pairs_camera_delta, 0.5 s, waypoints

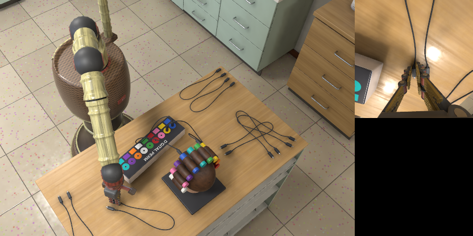R -263 353 1637, -7 54 84, -31 78 -54, 12. Base. Camera 2437, 2 -56 -83

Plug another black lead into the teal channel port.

position x=+4 y=-82 z=-54 rotation rx=+7.2 ry=+26.7 rz=-18.5 grip=-12
